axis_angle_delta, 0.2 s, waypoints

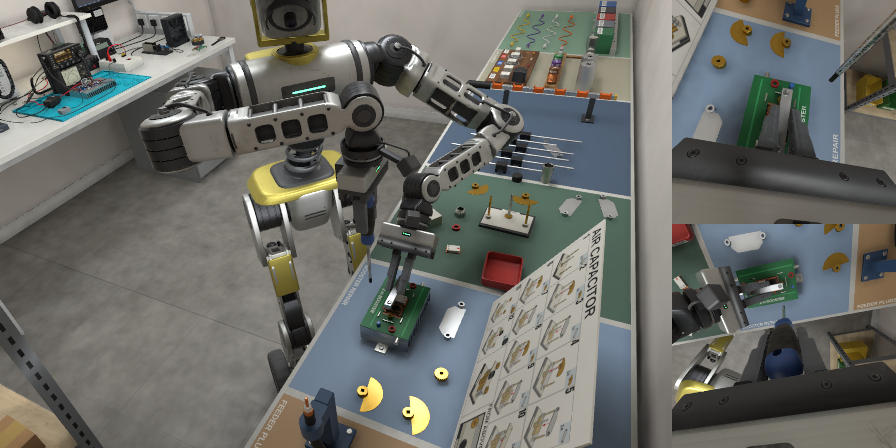R 432 -18 275, 0 0 -100, 71 -71 0, 33. L 435 38 87, 48 -54 -70, -75 -67 0, 13. Base. Camera 1045 -276 772, -76 25 -60, 37 93 -7

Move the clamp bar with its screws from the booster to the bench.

right position: 0.0 0.0 0.0; gripper: 2.3
left position: -3.1 0.4 1.1; rotation: 0.11 0.06 -0.99 5.5; gripper: 0.0
base: 0.0 0.0 0.0
